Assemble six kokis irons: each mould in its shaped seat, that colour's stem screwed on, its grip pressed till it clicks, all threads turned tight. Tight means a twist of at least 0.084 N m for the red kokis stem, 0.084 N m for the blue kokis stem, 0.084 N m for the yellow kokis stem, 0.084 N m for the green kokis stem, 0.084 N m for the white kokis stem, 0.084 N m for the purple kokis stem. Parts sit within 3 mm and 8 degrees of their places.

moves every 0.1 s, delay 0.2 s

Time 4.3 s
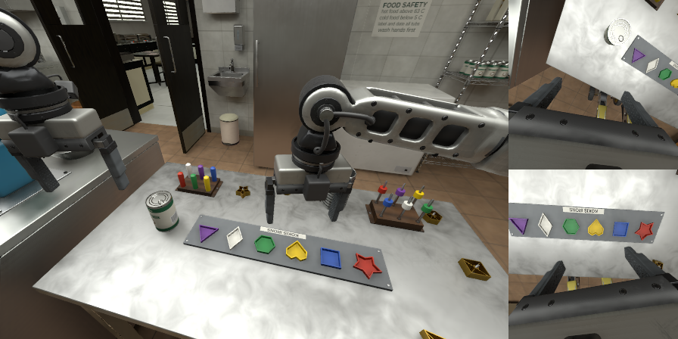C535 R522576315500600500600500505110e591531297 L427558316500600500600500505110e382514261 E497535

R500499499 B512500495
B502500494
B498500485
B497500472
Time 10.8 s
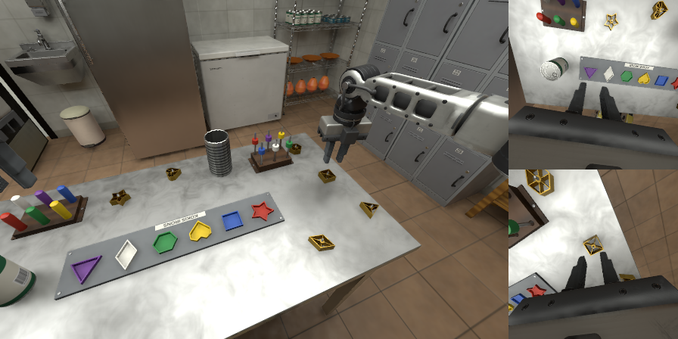C543 R555595359500600500600500508026e587536295 L410556300500600500596500527026e371526245 E503543

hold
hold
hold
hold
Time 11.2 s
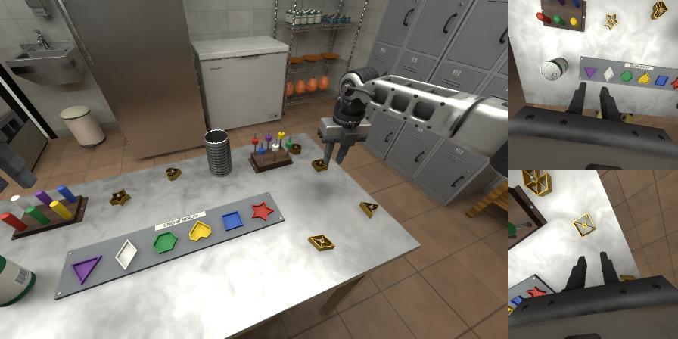C543 R555596359500600500600500508026e587536295 L410556300500600500596500527026e371526245 E503543

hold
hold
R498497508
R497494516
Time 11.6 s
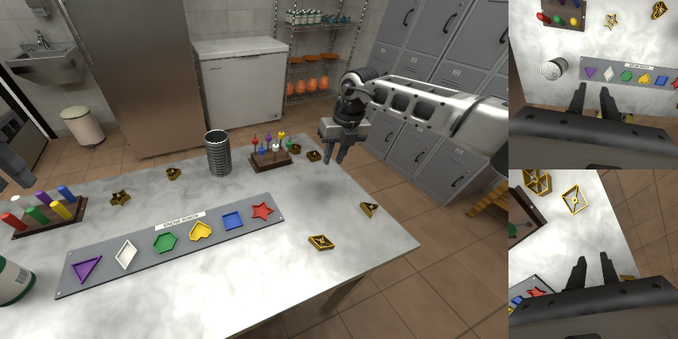C543 R555595359500600500600500508026e587536295 L410556300500600500596500527026e371526245 E503543

R496498518
R497506516
R498513510
R499516504
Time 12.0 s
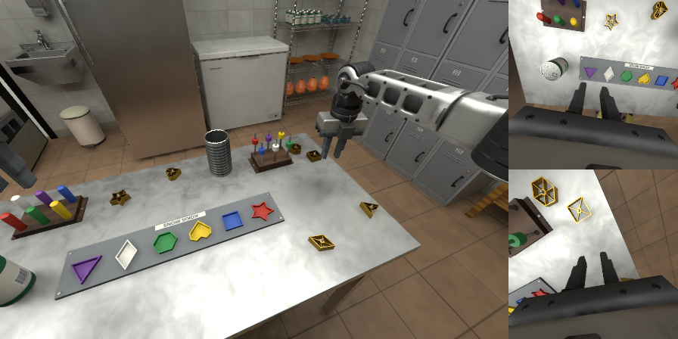C543 R554594364500600500600500508026e581535298 L410556300500600500596500527026e371526245 E503543

R500517500
R501518500
R501516500
R500513500
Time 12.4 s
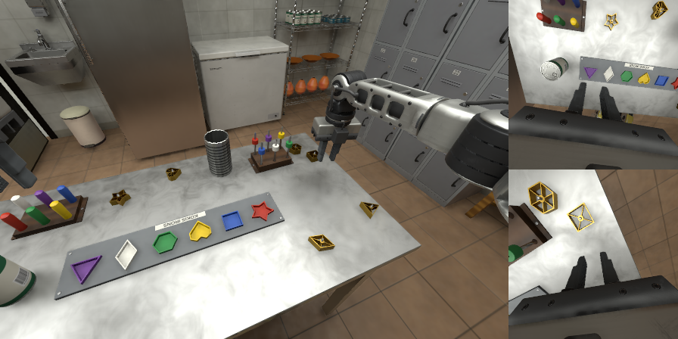C543 R553600367500600500600500508026e576538299 L410556300500600500596500527026e371526245 E503543

R499509500
R500505500
R500502500
R500501500
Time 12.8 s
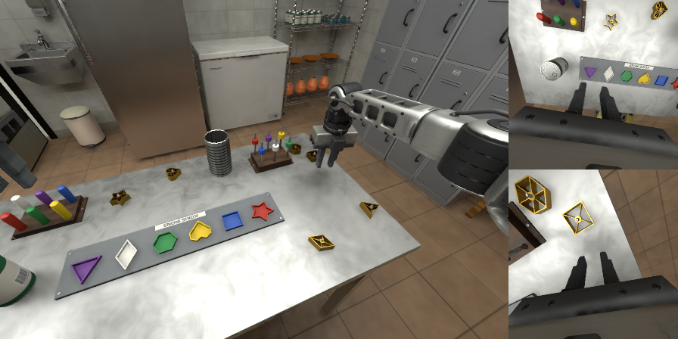C543 R553606367500600500600500508026e575541299 L410556300500600500596500527026e371526245 E503543

hold
R500500500500500500474
hold
hold
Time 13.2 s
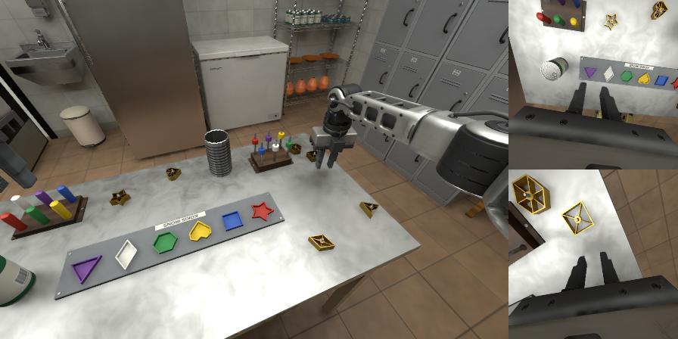C543 R553607367500600500600500508026e575542299 L410556300500600500596500527026e371526245 E503543

hold
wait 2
R500500500500500500526
hold
hold
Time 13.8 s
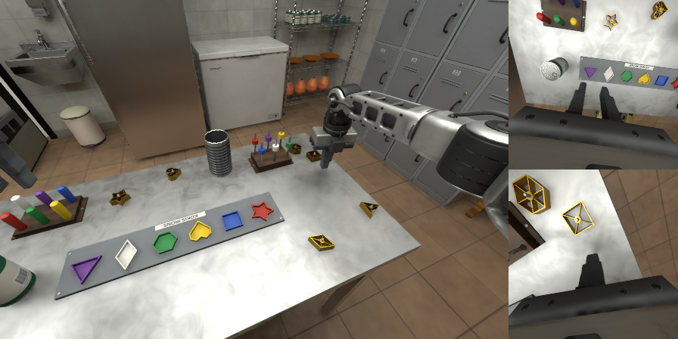C543 R553607367500600500600500508000e575542299 L410556300500600500596500527026e371526245 E503543

hold
R500496500
R500490500
R500483500
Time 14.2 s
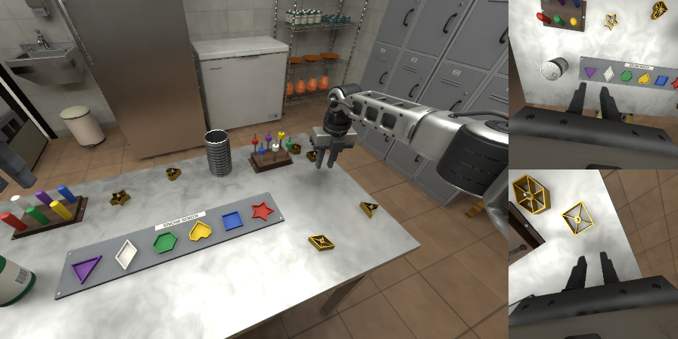C543 R553607367500600500600500508026e575542299 L410556300500600500596500527026e371526245 E503543

R500478500
R500479500
R500484500
R500490500
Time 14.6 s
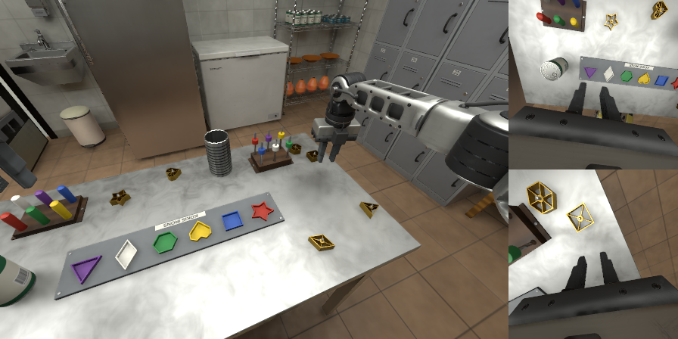C543 R553599367500600500600500508026e576538299 L410556300500600500596500527026e371526245 E503543

hold
R500499500
hold
hold
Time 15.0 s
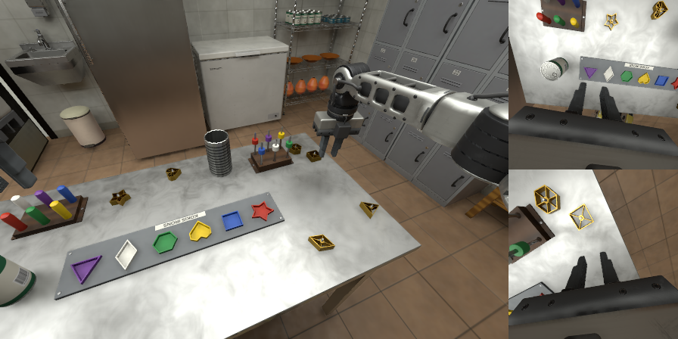C543 R553595367500600500600500508026e577536299 L410556300500600500596500527026e371526245 E503543

R500500500500511500500
R500501500500521500500
R500501500500516500500
hold
hold
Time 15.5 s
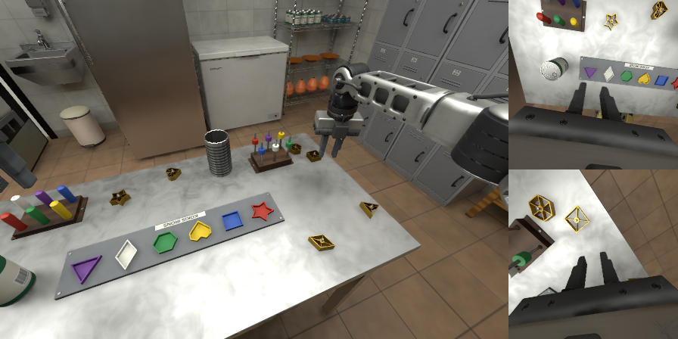C543 R553596367500600500599500489026e577536299 L410556300500600500596500527026e371526245 E503543

R502495492 L499506506
R505489482 L499513514
R510482470 L498521522
R512478461 L497527528
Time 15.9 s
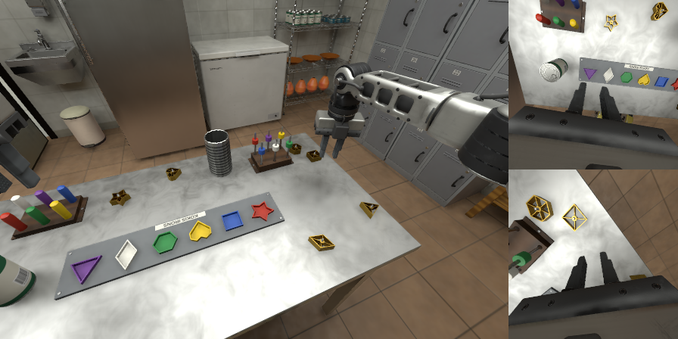C543 R554594365500600500599500488026e579536298 L410558301500600500596500527026e371526245 E503543

R513475455 L497531533500500500500
R513473452 L497533536
R513473451 L497534537e508493524
R513472452 L497535536
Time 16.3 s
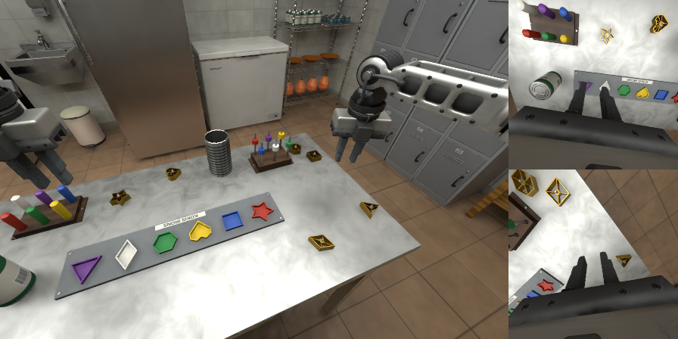C543 R559585348500600501599500488026e597532289 L409570314500600500596500527026e372524251 E503543

R514473452 L496534536
R514473452 L496533535
R513473452 L498529529
R513472452 L499525522
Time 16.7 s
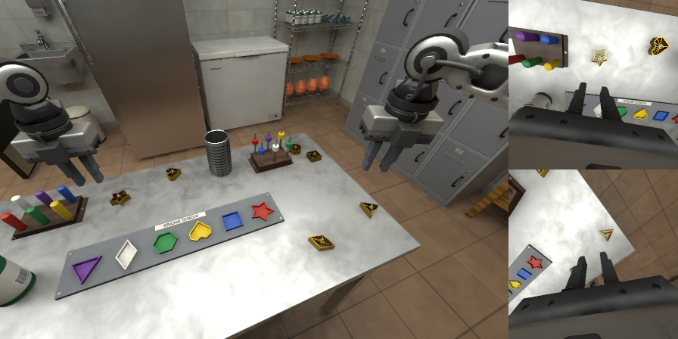C543 R564573327500600501599500488026e612528276 L407585329500600499596500527026e376523263 E503543

R513472452e520492465 L499520513
R513474453e517491465 L499514506
R512477458 L499507502
R510482465
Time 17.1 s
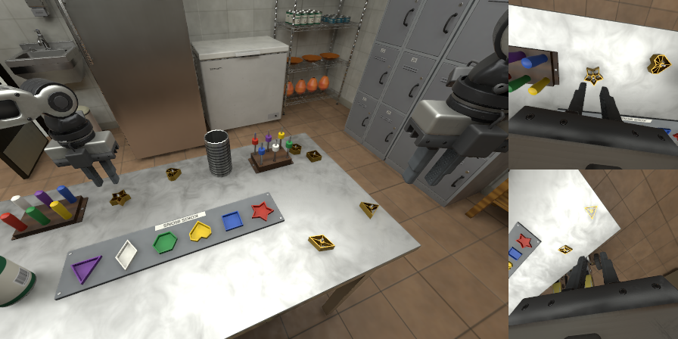C543 R570561307500600501599500488026e621525262 L407595337500600500596500527026e381525271 E503543

R507493476
R504502486 L501500500
R501505494
L500500500
